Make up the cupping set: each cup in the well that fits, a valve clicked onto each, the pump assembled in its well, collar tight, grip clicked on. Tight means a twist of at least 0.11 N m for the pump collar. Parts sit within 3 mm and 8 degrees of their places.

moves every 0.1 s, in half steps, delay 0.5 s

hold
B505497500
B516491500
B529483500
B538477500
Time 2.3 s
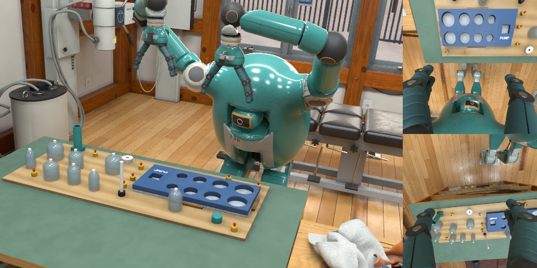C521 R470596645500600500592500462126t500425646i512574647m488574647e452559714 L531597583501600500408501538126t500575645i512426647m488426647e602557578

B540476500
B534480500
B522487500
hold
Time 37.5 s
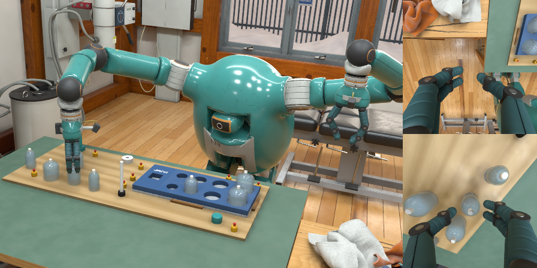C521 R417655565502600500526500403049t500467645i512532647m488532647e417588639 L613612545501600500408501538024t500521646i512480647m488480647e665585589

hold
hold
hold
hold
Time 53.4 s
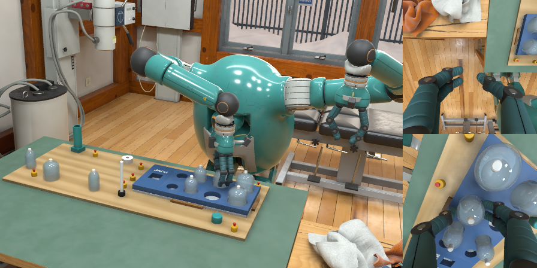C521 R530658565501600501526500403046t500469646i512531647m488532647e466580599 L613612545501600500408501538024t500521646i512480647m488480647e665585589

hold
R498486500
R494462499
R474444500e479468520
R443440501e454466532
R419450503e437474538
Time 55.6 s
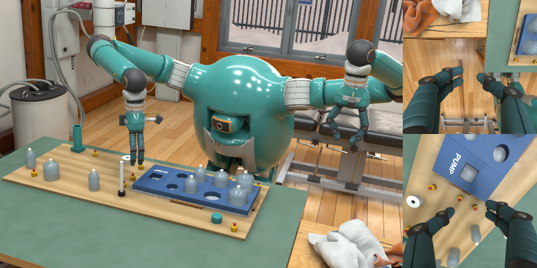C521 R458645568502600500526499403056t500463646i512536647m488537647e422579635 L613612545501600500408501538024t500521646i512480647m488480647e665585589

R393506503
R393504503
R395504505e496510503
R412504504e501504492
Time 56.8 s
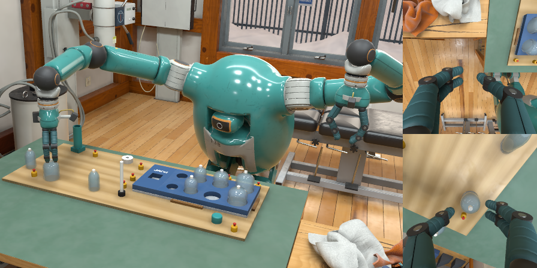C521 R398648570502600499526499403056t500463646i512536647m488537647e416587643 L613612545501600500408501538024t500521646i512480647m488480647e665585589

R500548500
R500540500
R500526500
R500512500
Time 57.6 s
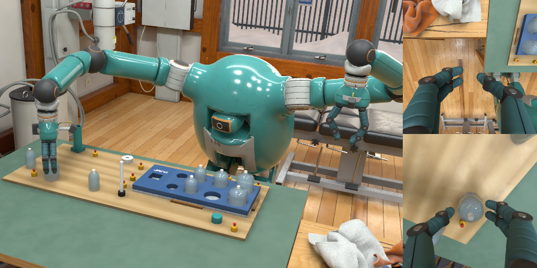C521 R398659570501600499526499403056t500463646i512536647m488537647e415591642 L613612545501600500408501538024t500521646i512480647m488480647e665585589

Rt500504500i500497500m500497500
Rt500502500i500498500m500498500
Rt500502500i500498500m500499500
Rt500508498i500493499m500494499
Rt500513497i500490498m500490498
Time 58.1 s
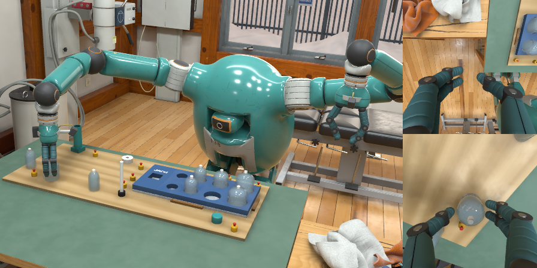C521 R398660570501600499526499403056t500463646i512536647m488536647e415591642 L613612545501600500408501538024t500521646i512480647m488480647e665585589

Rt500515496i500488497m500489497
R500496500
R502474500m500490498
R508448499
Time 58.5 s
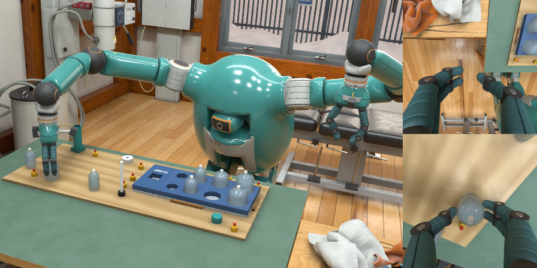C521 R398660570501600499526499403045t500469646i512531647m488531647e415591642 L613612545501600500408501538024t500521646i512480647m488480647e665585589

R525428494e508468501
R545416491e512460498
R567422487e513464494
R583438485e515468490
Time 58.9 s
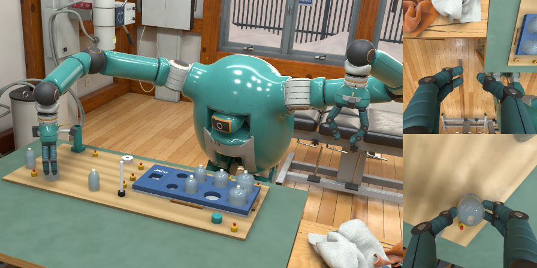C521 R398658570501600499526499403042t500471645i512530647m488529646e415590642 L613612545501600500408501538024t500521646i512480647m488480647e665585589

R592454481
R598464480
R602474480
R604478479
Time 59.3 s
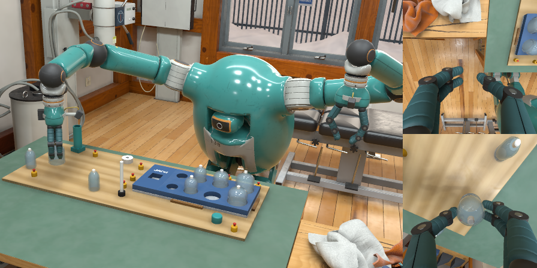C521 R405643568501600499526499403042t500471645i512530647m488529646e416585643 L613612545501600500408501538024t500521646i512480647m488480647e665585589

R602486480e527480467
R604490479e530480463
R604492479e534484458
R604496479e536486460
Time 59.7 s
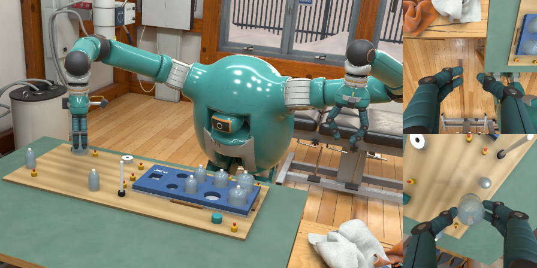C521 R429633564501600499526499403042t500471645i512530647m488529646e421578638 L613612545501600500408501538024t500521646i512480647m488480647e665585589

R606498481
R606500481
R604502479498502498500
R604506479e552490455
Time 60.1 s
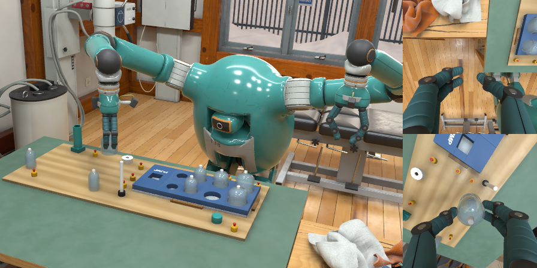C521 R451630559501600500526500403042t500471645i512530647m488529646e427575630 L613612545501600500408501538024t500521646i512480647m488480647e665585589

R604508479e559492452
R606510481e563498451
R604516481e565502453
R602520480e568502459
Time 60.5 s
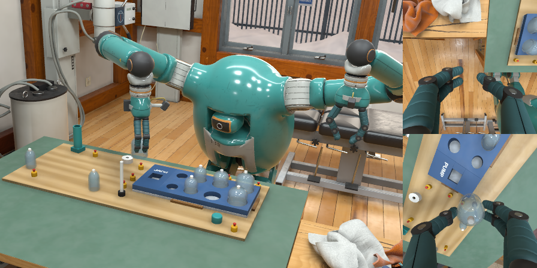C521 R474630555501600500525500403042t500471645i512530647m488529646e436573620 L613612545501600500408501538024t500521646i512480647m488480647e664585589

R600528480
R596538482
R585552484
R569564487
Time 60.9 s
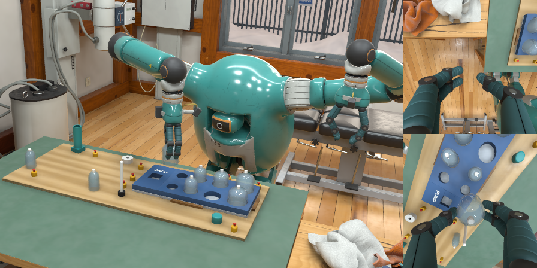C521 R497633551501600500525500403042t500471645i512530647m488529646e450572609 L613612545501600500408501538024t500521646i512480647m488480647e665585589

R541560493e531526481
R518544497498498498500
R506524499
hold
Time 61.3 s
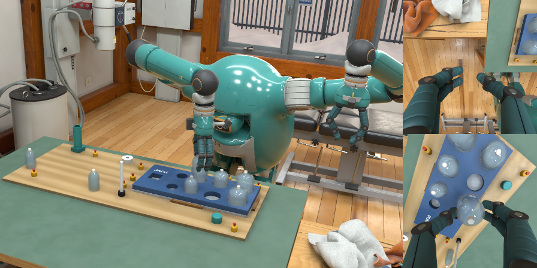C521 R518641546501600500525500403042t500471645i512530647m488529646e465576600 L613612545501600500408501538024t500521646i512480647m488480647e665585589

R500500500
hold
hold
R498506502502500500500
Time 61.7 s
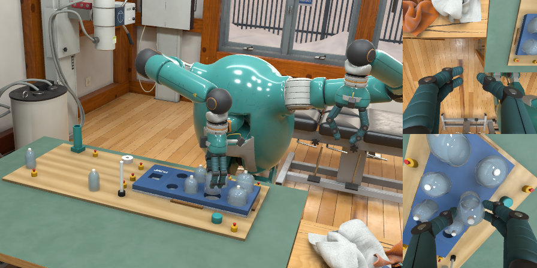C521 R523651545502600500526499403042t500471645i512530647m488529646e470580597 L613612545501600500408501538024t500521646i512480647m488480647e665585589

R498512502
R500520500502500500500
R500524500
R500524500
R500520500
R500514500
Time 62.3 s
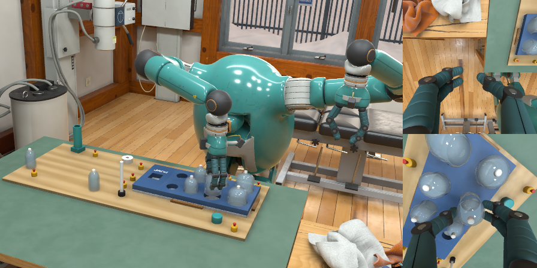C521 R523652546502600500526499403042t500471645i512530647m488529646e469581597 L613612545501600500408501538024t500521646i512480647m488480647e665585589

hold
hold
Rt500510498i500492499m500493499
Rt500504500i500497500m500498500
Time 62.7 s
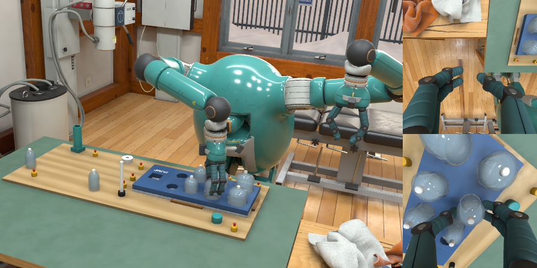C521 R523657546502600501526500403042t500471645i512530647m488529646e469585596 L613612545501600500408501538024t500521646i512480647m488480647e665585589

Rt500499500i500501500m500501500
Rt500498500i500502500m500502500
Rt500497500i500503500m500503500
Rt500496500i500504500m500504500
Rt500494500i500505500m500505500
hold
Ri500502500
Rt500499500
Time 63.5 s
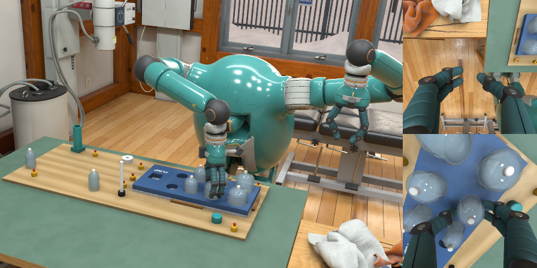C521 R523658546502600501526500403046t500468646i512532647m488531647e469585596 L613612545501600500408501538024t500521646i512480647m488480647e665585589

R498496500m500501500
R492474501
R482450501
R456436505e469462521
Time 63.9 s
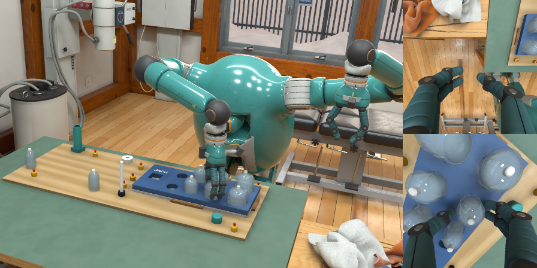C521 R523658546502600501526500403055t500463646i512536647m488535647e469585596 L613612545501600500408501538024t500521646i512480647m488480647e665585589

R430434507e449460533
R411442510e437468536
R402454510e433478539
R398464510e434486541
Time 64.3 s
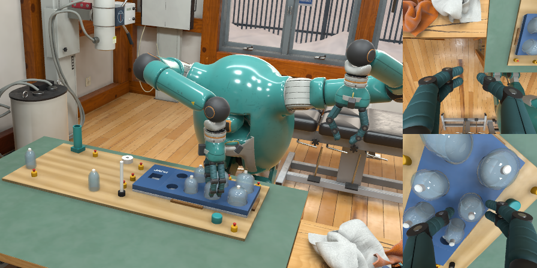C521 R521653546502600501526500403057t500462646i512536647m488536647e468582597 L613612545501600500408501538024t500521646i512480647m488480647e665585589

R395472513e436490543
R393476513
R393478513
R392484511
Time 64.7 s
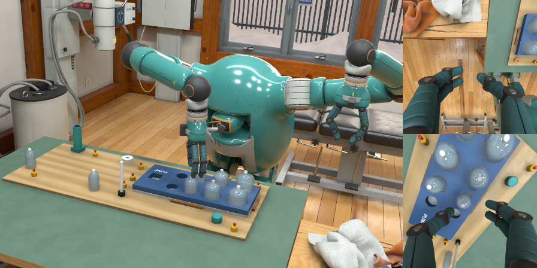C521 R504640548502600500526499403057t500462646i512536647m488536646e455575605 L613612545501600500408501538024t500521646i512480647m488480647e665585589

R392488511e452504542
R390494512500500502500e458502541
R391498514e462506539
R393510513e463514534
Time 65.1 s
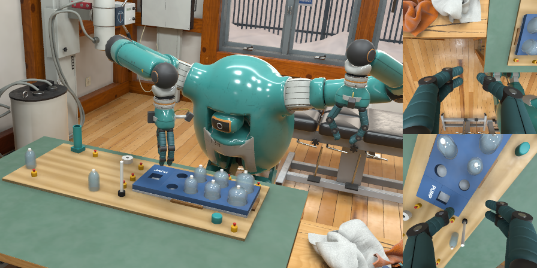C521 R481634551502600500526499403057t500462646i512536647m488536646e441574615 L613612545501600500408501538024t500521646i512480647m488480647e665585589

R397522513e466520530
R409544511e471526521
R424562508e476528516
R456560505e483526509
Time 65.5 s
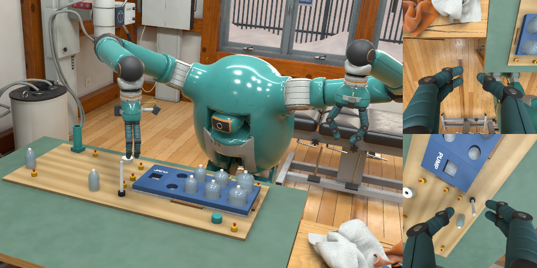C521 R457633554502600500526499403057t500462646i512536647m488536646e431576624 L613612545501600500408501538024t500521646i512480647m488480647e665585589

R480548503e490520502
R496528501
hold
hold
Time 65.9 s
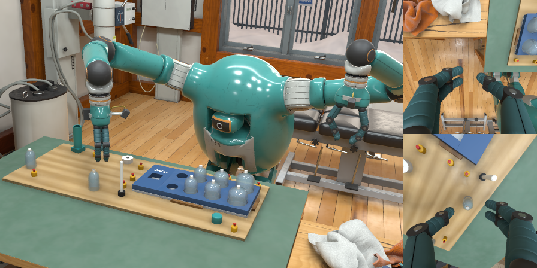C521 R437642556502600500526499403057t500462646i512536647m488536646e425581630 L613612545501600500408501538024t500521646i512480647m488480647e665585589

hold
R500512498t500503500i500498500m500498500
R500528498500500502500t500514497i500489498m500490498
R500542500t500504500i500497500m500497500
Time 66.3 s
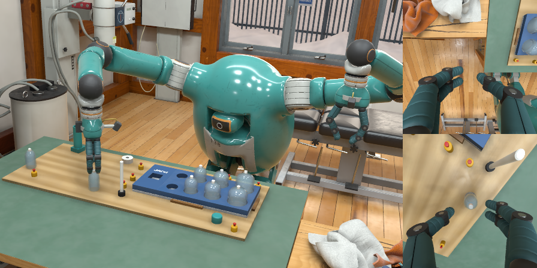C521 R435648556502600500526499403057t500462646i512536647m488536646e423584630 L613612545501600500408501538024t500521646i512480647m488480647e665585589

R500546500t500515497i500488498m500488498
R500540500t500496501i500502501m500502501
R500526500m500502501
R500512500
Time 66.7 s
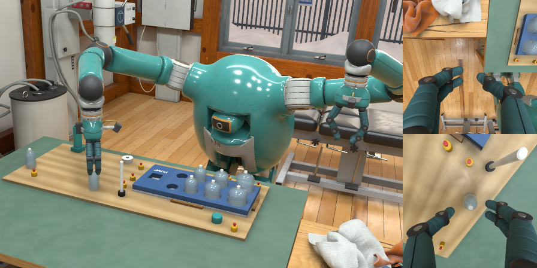C521 R435651556501600500526499403051t500466645i512534646m488534646e423585629 L613612545501600500408501538024t500521646i512480647m488480647e665585589

hold
hold
hold
Rt500508500i500491500m500491500
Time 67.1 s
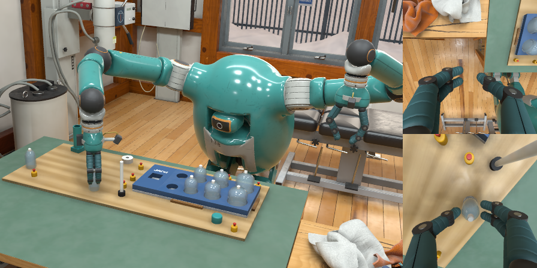C521 R435659556501600500526500403039t500473644i512528646m488528646e423588629 L613612545501600500408501538024t500521646i512480647m488480647e665585589

Rt500512500i500488500m500488500
Rt500512500i500487500m500488500
Rt500502500i500498500m500498500
Rt500505498i500495498m500496498
Rt500510496i500492497m500492497
Rt500513496i500490497m500490497
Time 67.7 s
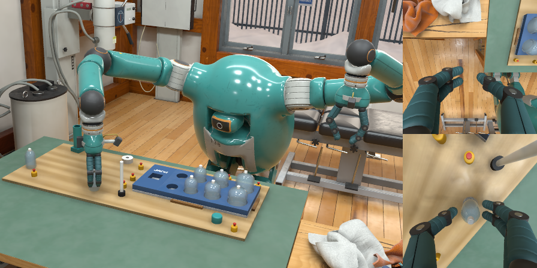C521 R435660556501600500526500403036t500473645i512526647m488526647e423589629 L613612545501600500408501538024t500521646i512480647m488480647e665585589

hold
R500486500
R500462500i500490497
R506436501
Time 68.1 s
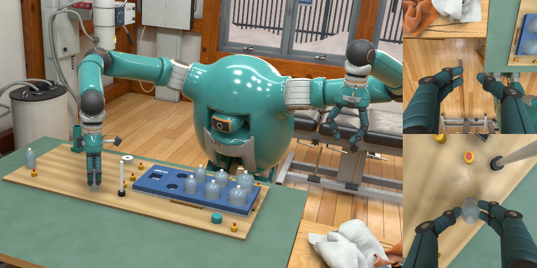C521 R435660556501600500526500403026t500478645i512521646m488521646e422589629 L613612545501600500408501538024t500521646i512480647m488480647e665585589

R512414500500502500500e511460504
R524404500e516454501
R540406500500502500500e520458497
R561424500502504500500e523466490
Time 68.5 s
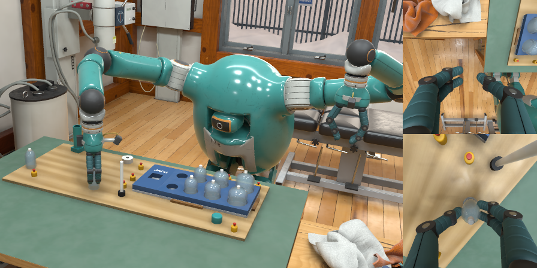C521 R434656556501600500526500403025t500479645i512521646m488521646e423587629 L613612545501600500408501538024t500521646i512480647m488480647e665585589

R581446499500506500500e524470486
R593472499500506500500e525480480
R599496500500506498500e528482475
R604514502500506498500e528492471
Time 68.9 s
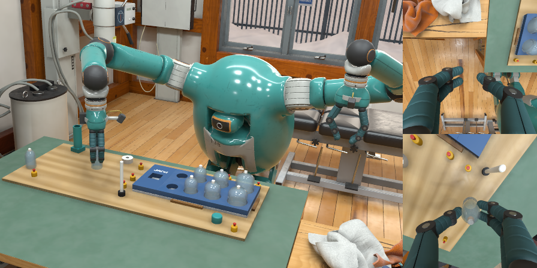C521 R438639556501600500525499403025t500479645i512521646m488520646e424581630 L613612545501600500408501538024t500521646i512480647m488480647e665585589

R601524500500506500500e529496469
R599534500500506498500e533500464
R595542501500506498500e535502464
R587552500500506498500
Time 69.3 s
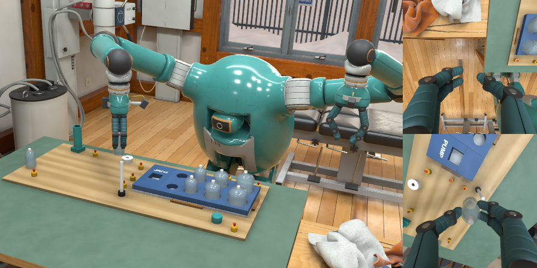C521 R459630556501600500520499402025t500479645i512521646m488520646e431573626 L613612545501600500408501538024t500521646i512480647m488480647e665585589

R577562500498504498500
R557562501498504500500
R531554501500502500500
R512534500
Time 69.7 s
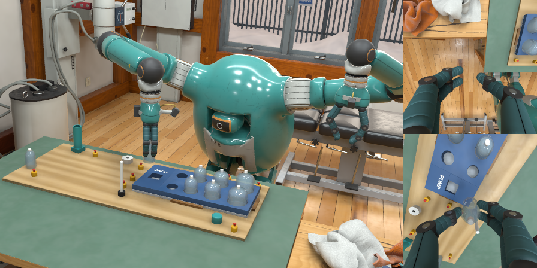C521 R481637556501600500516500401025t500479645i512521646m488520646e438573618 L613612545501600500408501538024t500521646i512480647m488480647e665585589

R502516502
hold
hold
hold
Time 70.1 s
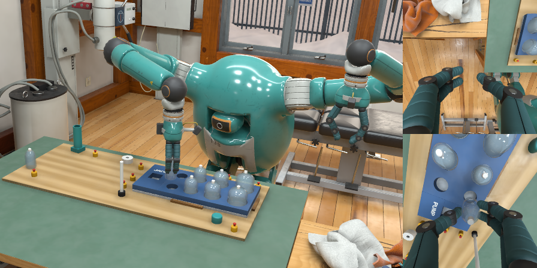C521 R493648556501600499513499401025t500479645i512521646m488520646e443576612 L613612545501600500408501538024t500521646i512480647m488480647e665585589

R500506498502500498500
R500512498
R500520498
R500524500
R500524500e503506495
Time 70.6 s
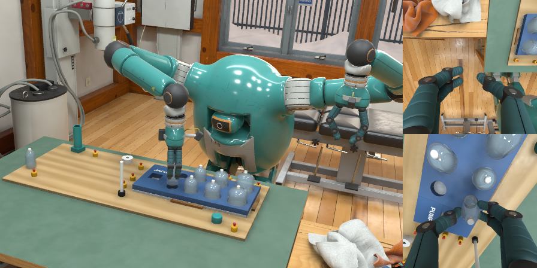C521 R494651557501600499513499401025t500479645i512521646m488520646e443579611 L613612545501600500408501538024t500521646i512480647m488480647e665585589

R500522500
R500512500
hold
hold
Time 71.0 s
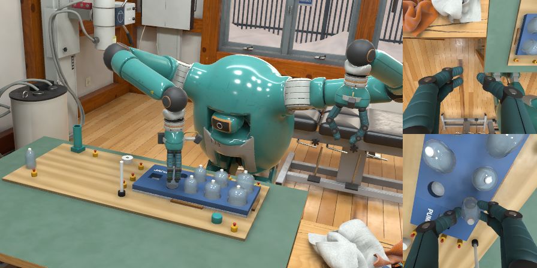C521 R493655556502600500513500401025t500479645i512521646m488520646e443581610 L613612545501600500408501538024t500521646i512480647m488480647e665585589

Rt500506498i500495499m500496499
Rt500500499i500499500m500499500
Rt500498500i500502500m500502500
Rt500497500i500503500m500503500
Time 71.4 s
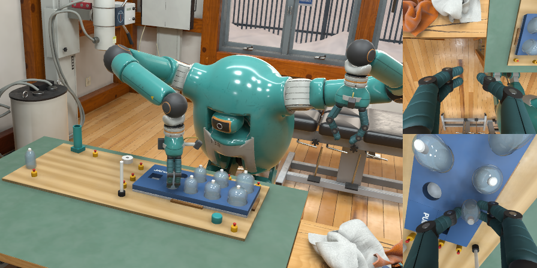C521 R494658556502600500513500401025t500479645i512521646m488520646e443582609 L613612545501600500408501538024t500521646i512480647m488480647e664585589

Rt500497500i500504500m500504500
Rt500495500i500506500m500506500
hold
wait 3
R496486501t500499500
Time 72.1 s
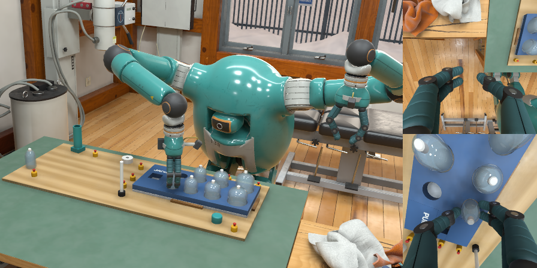C521 R493658556502600500513500401032t500475645i512524647m488524646e443582609 L613612545501600500408501538024t500521646i512480647m488480647e664585589

R490462502
R473442506
R446436515
R420444521e456474552
R407458525e451482559
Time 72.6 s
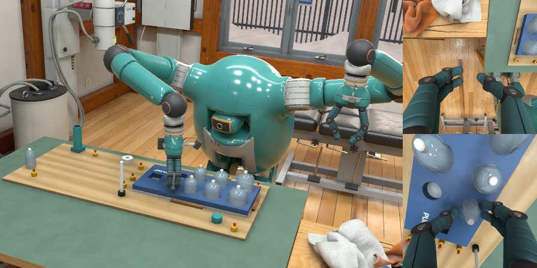C521 R493658556502600500513500401040t500471645i512528647m488528646e443581610 L613612545501600500408501538024t500521646i512480647m488480647e664585589

R399474526e449496559
R395486527502500502500e451504559
R395492527e455508558
R395498527e460510555
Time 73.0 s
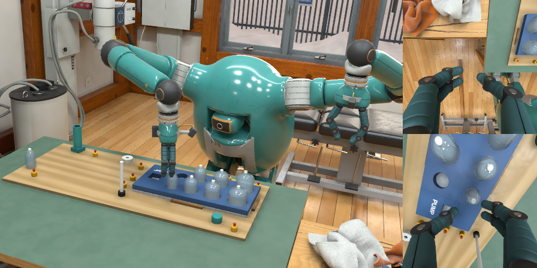C521 R485646558502600500513499401041t500470645i512528647m488528646e436576618 L613612545501600500408501538024t500521646i512480647m488480647e665585589

R393504527e463512557
R393506529e466512556
R393508529e472514551
R395510527e475518547
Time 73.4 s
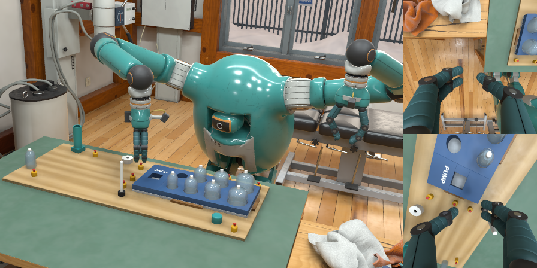C521 R463640564502600500513500401041t500470645i512528647m488528646e425576631 L613612545501600500408501538024t500521646i512480647m488480647e665585589

R397512527e478518542
R395512527e484510539
R395512529
R395510529
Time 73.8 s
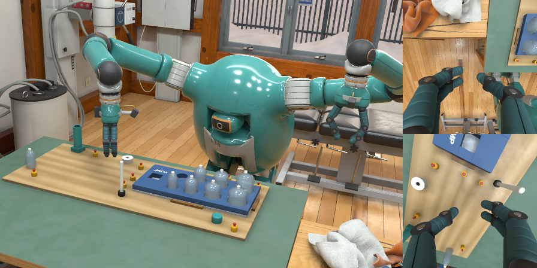C521 R440641571502600500513500401041t500470645i512528647m488528646e418579644 L613612545501600500408501538024t500521646i512480647m488480647e665585589

R397510527500500502500
R395512527
R397512529
R397512529e498510498
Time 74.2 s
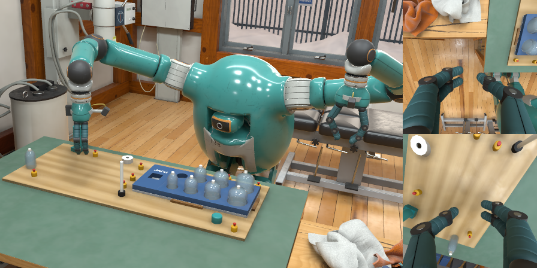C521 R420644576502600500513500401041t500470645i512528647m488528646e415581650 L613612545501600500408501538024t500521646i512480647m488480647e665585589

R413508524e501506492
R436506516
R461506510
hold
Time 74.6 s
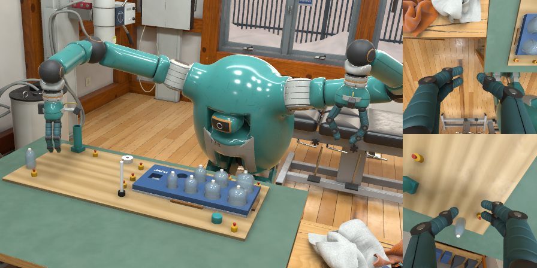C521 R397646582502600500513499401041t500470645i512528647m488528646e413585654 L613612545501600500408501538024t500521646i512480647m488480647e665585589

hold
hold
hold
R498512498
